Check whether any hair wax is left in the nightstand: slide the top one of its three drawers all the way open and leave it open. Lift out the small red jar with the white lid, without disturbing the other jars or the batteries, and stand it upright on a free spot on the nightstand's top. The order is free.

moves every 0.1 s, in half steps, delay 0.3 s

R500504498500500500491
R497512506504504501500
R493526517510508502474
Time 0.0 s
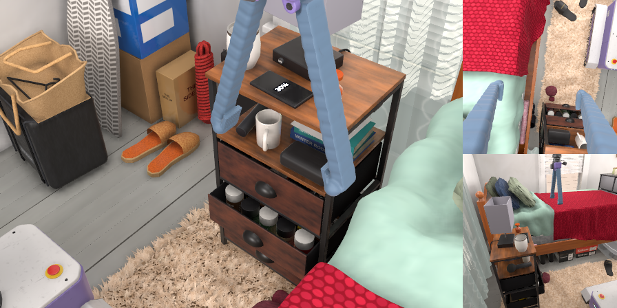C543 R513644403500600500425500567190e434472419

R484544530516514501500
R478558543520518500481
R475566550524522500500
R474572552528524501481
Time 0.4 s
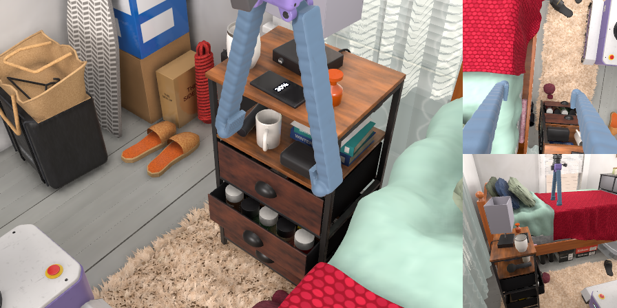C543 R512647406500600504428497570164e435473418

R474574554528524501500
R474572554528524501483
R476572555528524501500
R478574553529524499486
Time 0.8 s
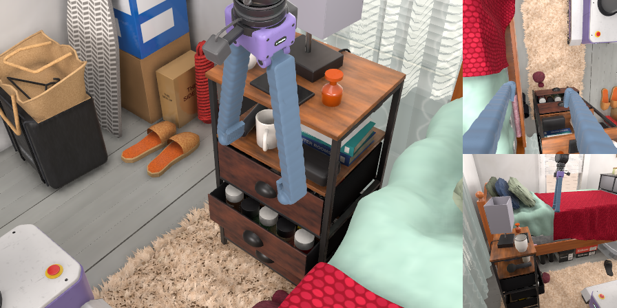C543 R506662417501598522441483579129e437479412

R480574555530524501500
R484572554528524501488
R488574553529524499500
R488574553529526499491
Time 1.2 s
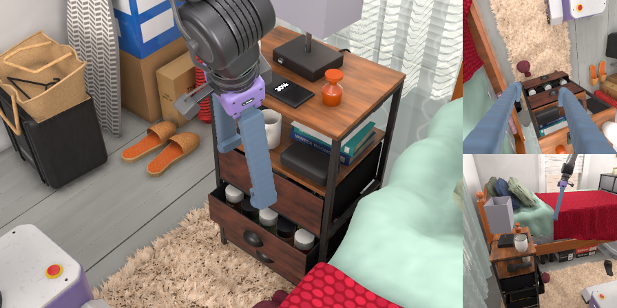C543 R500677429506592539456467583100e442489405

R491574551529526499500
R495574552529524499492
R497576552528524501500
R501576551528526501494
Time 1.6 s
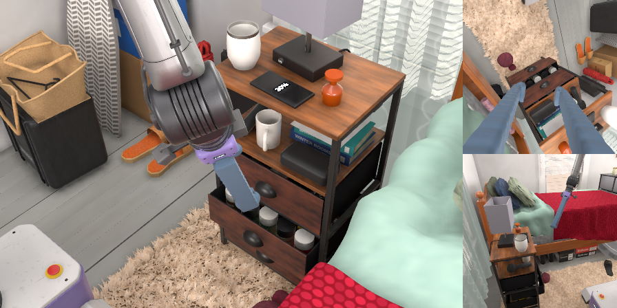C543 R497692441513582555472450582079e447505396

R503576553529526499500
R505576552527526499496
R507578550527526499500
R509578550527526499500
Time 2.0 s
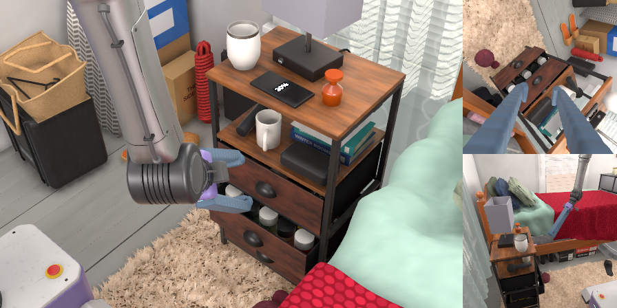C543 R496708453523570567487434574065e451527389

R511578551529526499500
R515578550527526499500
R515578550527526499500
R518576548527526499497
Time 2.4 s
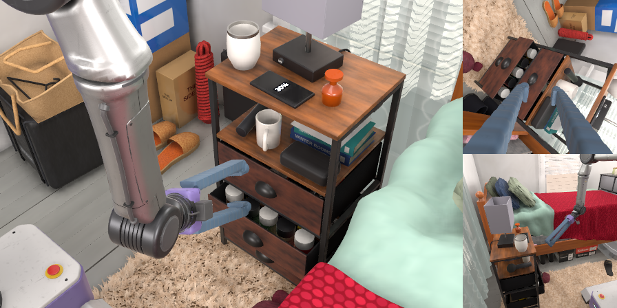C543 R497725464535557574500421561061e454555387

R518576548527526499500
R520574548524528500500
R518572546524526500500
R517566542522524500500
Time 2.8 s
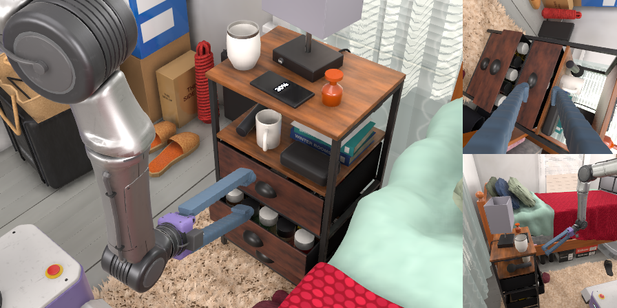C543 R500741474548542577510410543058e452586390

R514556535518522499500
R512540526513516498500
R507524518508510499500
R503512509
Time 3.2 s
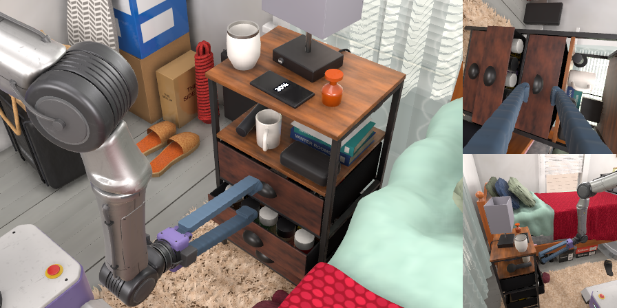C543 R504755484560530575517405525058e447614401

hold
R500502500500502500500
hold
R502502500
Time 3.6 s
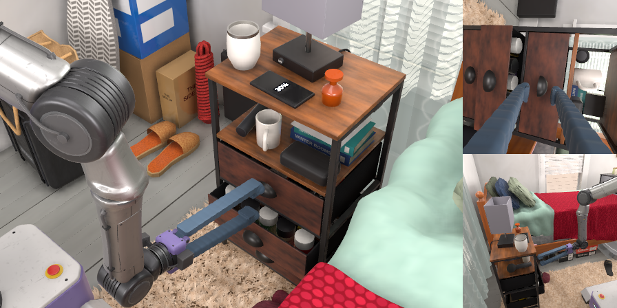C543 R505760487564526572517403519058e443626408

R505504505
R513506517
R519508528
R520508534
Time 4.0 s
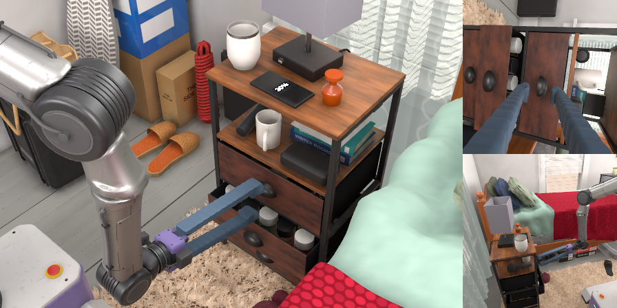C543 R505759487565526572518403519058e443625408

R519508532
R516508525
R511508516
R505506507
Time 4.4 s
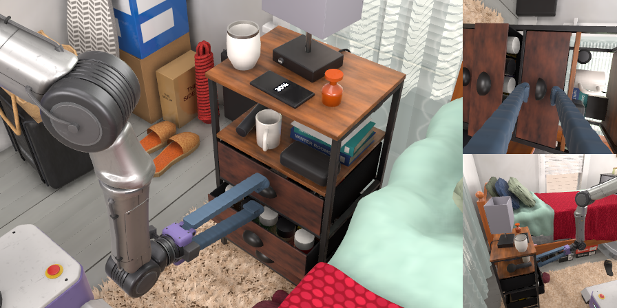C543 R509760493564526572517403519058e444626414

R504504503500500500460
R504504503500500500460
R504504503498500500460
R502502500498500500466
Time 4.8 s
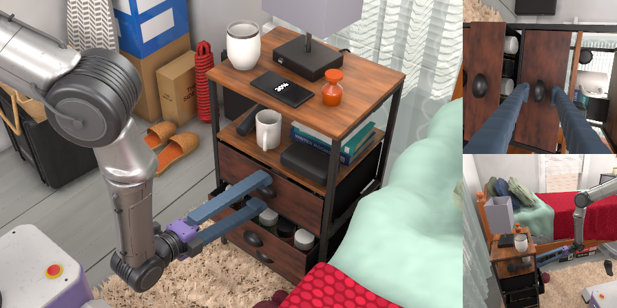C543 R510761496565525572517403519058e445627418

hold
hold
hold
hold
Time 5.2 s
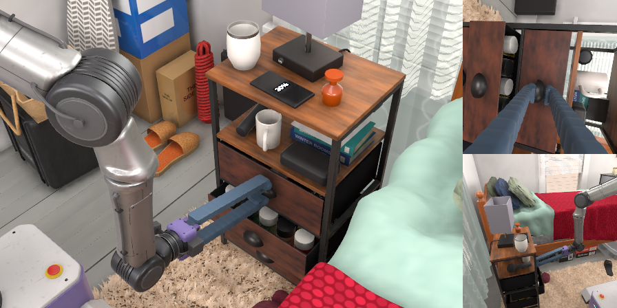C543 R511761496565525572517403519021e445628419

R487506483
R470506464500500502500
R451506444
R443506435
R437506430
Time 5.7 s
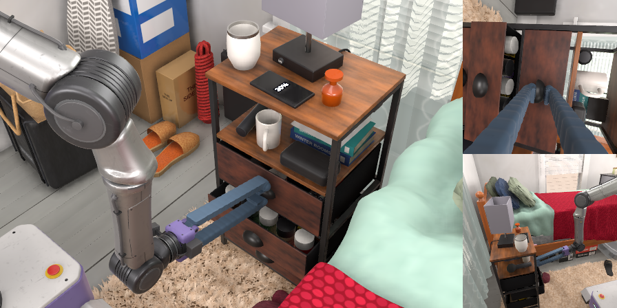C543 R509761494565525572517403519021e444628418

R436506428
R434506425
R436506426
R437506430
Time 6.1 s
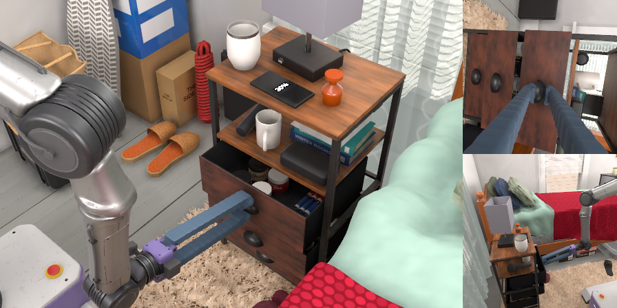C543 R497761481564525572516403519021e440628402

R443506435
R453506447
R465506459
R475506471
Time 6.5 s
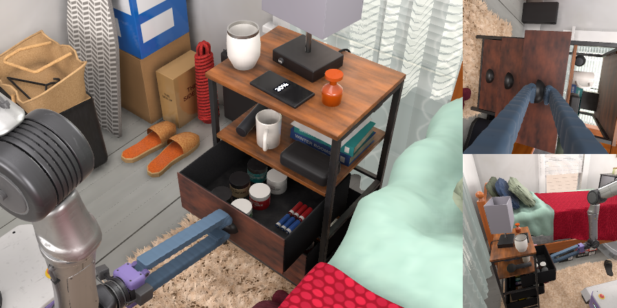C543 R483761466564524573516403518021e430629383

R480506476
R488506486
hold
hold
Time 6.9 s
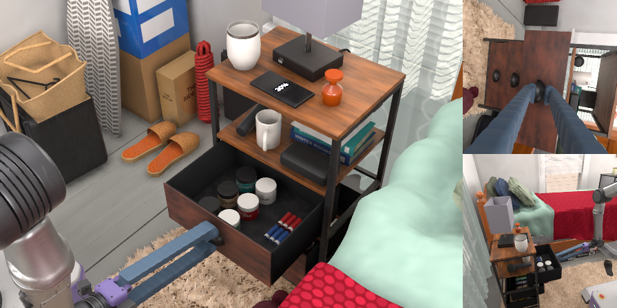C543 R476761458564524573516403518021e423630371

R495506495498502502521
hold
R499502496
hold
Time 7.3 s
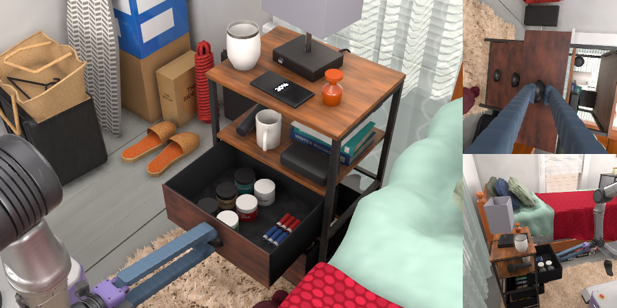C543 R476761457564525572516403519023e422629370

R494498489500500502509
R478492474
R475480467499498508507
R482468476493494517500
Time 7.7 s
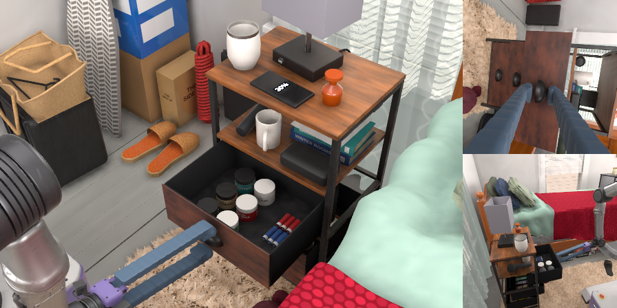C543 R475761457565526572517403519047e422629369

R490458486489490525503
R497454495489488526500
R500454498489486528504
R502454502489486528500
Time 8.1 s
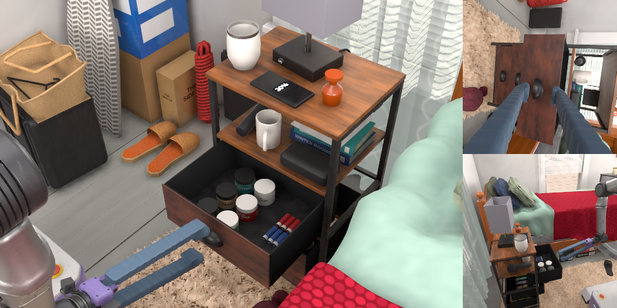C543 R471755451562534571525406523061e422619361

R502452502488486530503
R504452503486486532500
R507454505486486532503
R511460508484488532500
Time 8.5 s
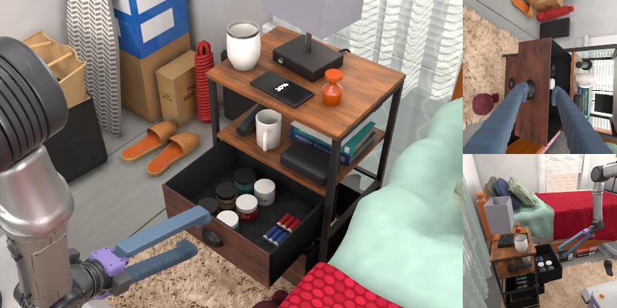C543 R470745451548551571541415534068e435589362

R512466510480488531500
R516474515478490531500
R521482520476492530503
R523486520477492528500
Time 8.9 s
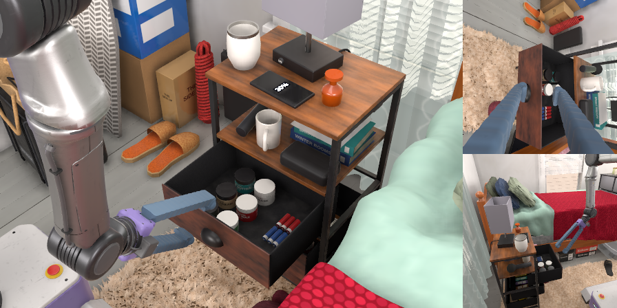C543 R471735452529569567556431547071e447560374

R523488520477492524500
R523492518478494520500
R521492518480496519500
R521492518481496517500
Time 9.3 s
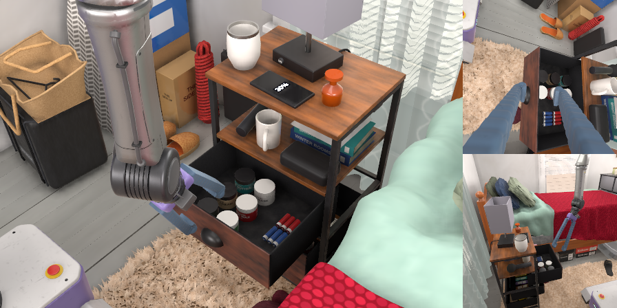C543 R475730457509583555565453560074e456538397

R523496518479496515505
R528498523474498510500
R532496526473498505503
R534498528471500501500
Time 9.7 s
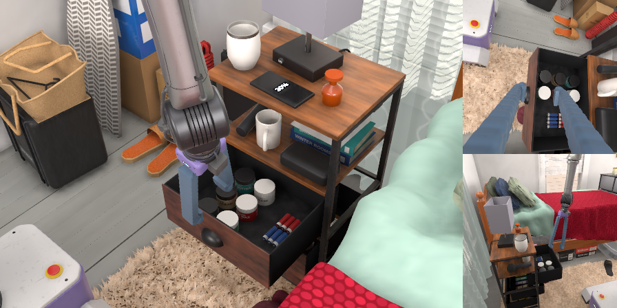C543 R480728461496591541567472569074e460529417

R534502528470500495500
R532504528473500493500
R526502525477500492500
R523504518481500493500
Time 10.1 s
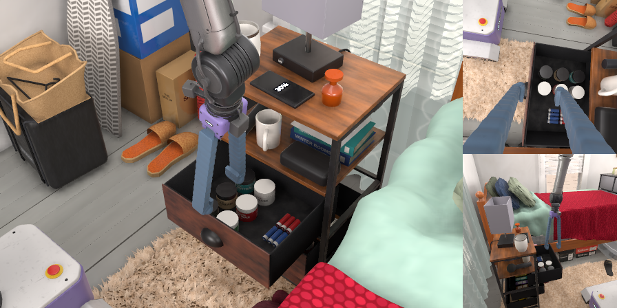C543 R486727466493597522567489573082e461524439

R520504516483500493503
R516504513487502496500
R511504508491502496500
R506502501
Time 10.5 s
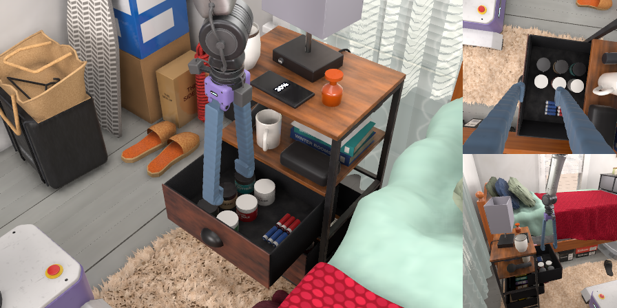C543 R492727472498600506566497575082e460522457

hold
hold
R500502498
hold
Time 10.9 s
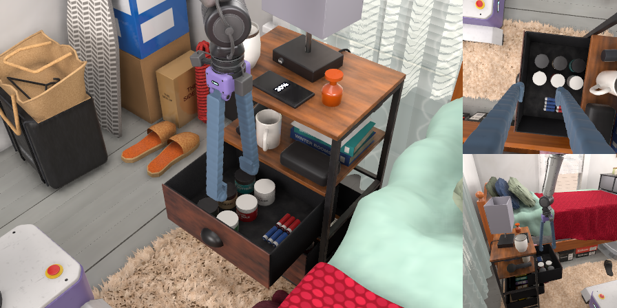C543 R494728474500600500567500574085e459522465

hold
hold
hold
R501504496
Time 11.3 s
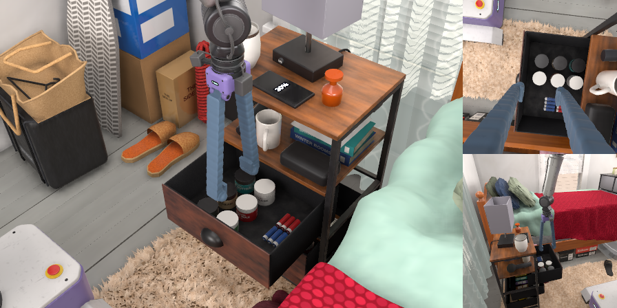C543 R494728474500600500567500574085e459522465

hold
R501504496
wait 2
R503512505500492500500
R506524511500482498497
R509538518498474498500
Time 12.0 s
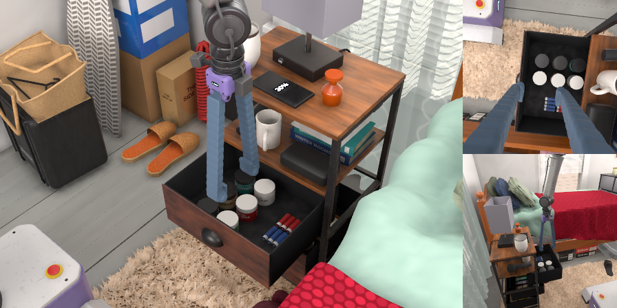C543 R494728473500600500567500574085e459522465

R510544522498468498495
R510548524499464496500
R512548524501464496500
R513548527501462496500
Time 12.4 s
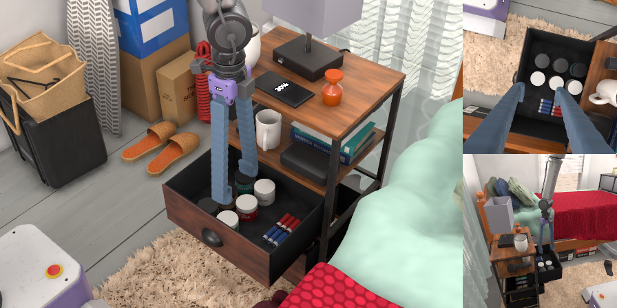C543 R495733476501600499555500583080e460526468

R516550525501462496496
R512552526501462496500
R512548524501464494500
R510546522499466494500
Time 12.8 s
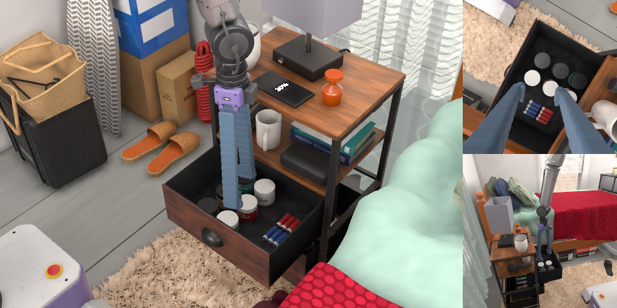C543 R497744482503600499530500595076e461536473

R511540520499470496500
R507530516500478498500
R507520507502486498497
R504512501
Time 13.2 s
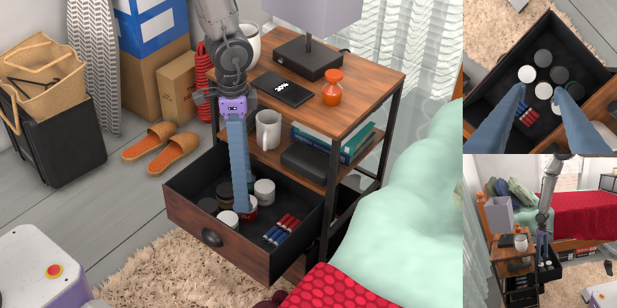C543 R499754488505600499504500600076e461546477

R502504498500498498500
R502500498
hold
hold
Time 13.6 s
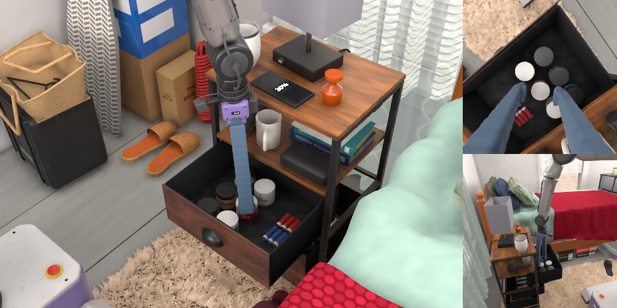C543 R500757490506600500495500600073e461551479

hold
R502522498
R502542498
R502548498
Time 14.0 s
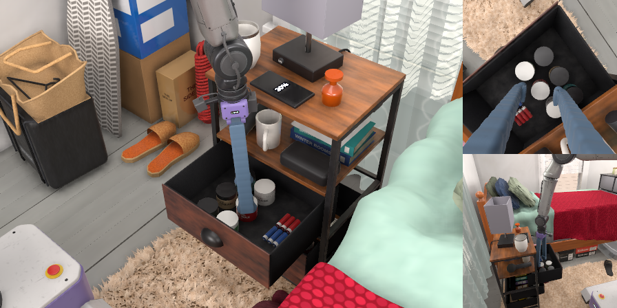C543 R500757490507600500495500600073e461551479

R505542497
R503540496
R501540496
R503522496
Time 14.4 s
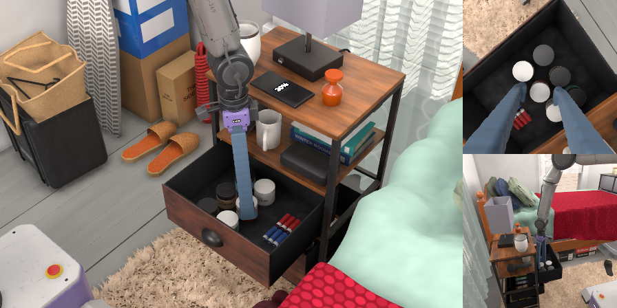C543 R501764491506600500495500600073e461557479

hold
hold
R500500498500500500460
R500502498500500500460
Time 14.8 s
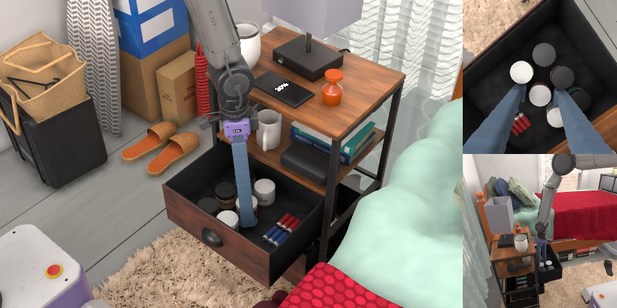C543 R501770490506600500495500600073e461564479

R502502498502500500460
R502502498502500500460
R503502496500500500490
R500502498500500500490
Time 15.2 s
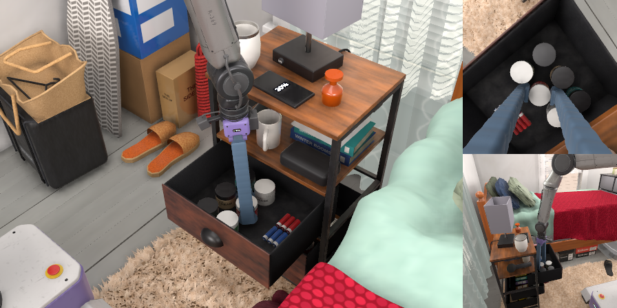C543 R501770490507600500495500600054e461564479

R500502498500500500490
hold
hold
hold
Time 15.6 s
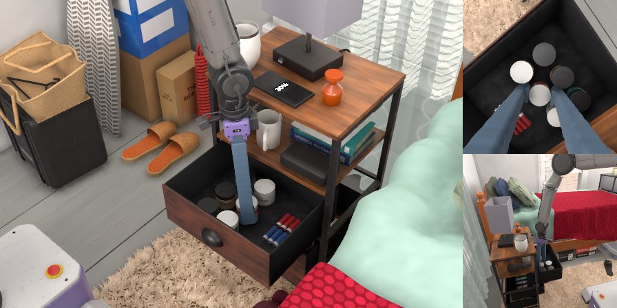C543 R501770490507600500495500600053e461564479

hold
R502478498
R503452496
R499432494
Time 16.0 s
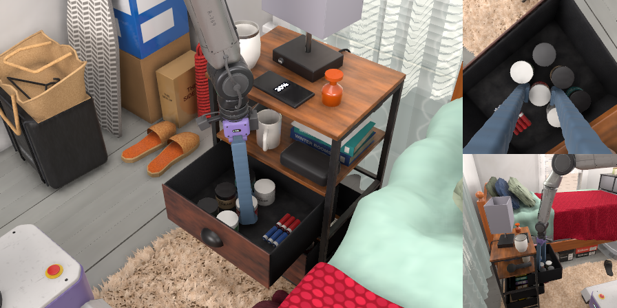C543 R501770490507600500495500600053e461564479

R494424491
R486412485
R482404476
R483400471499498504500
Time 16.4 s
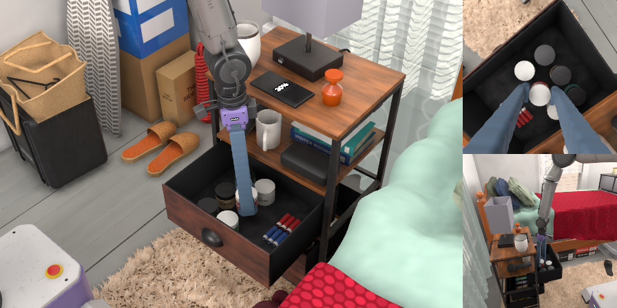C543 R501759490508600500495500600053e461554479

R485400469499494504500
R502400468499486504500
R520400467501478504500
R536402470501472504500
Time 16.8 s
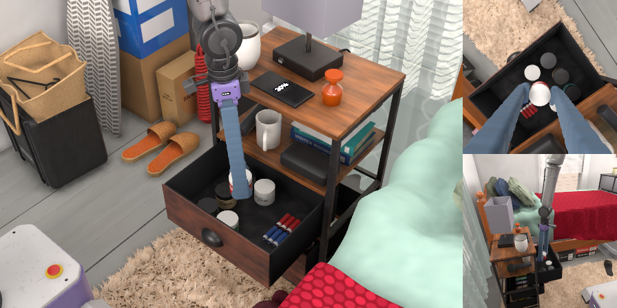C543 R497738485508600500494500600053e460533476

R542404469500470502500
R544406467498468500500
R543406467498468500500
R543406467500470502500
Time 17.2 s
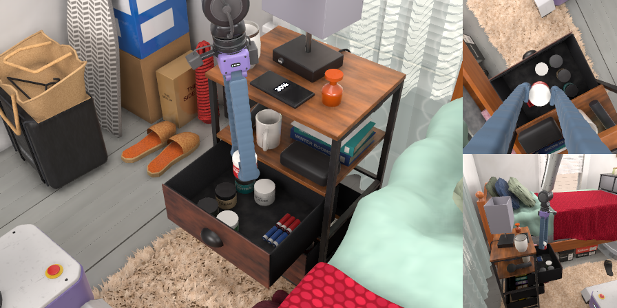C543 R502716478507600502477499597053e456514468

R542406469500470502500
R548408472500468500500
R555412479500466500500
R569424490500464500500
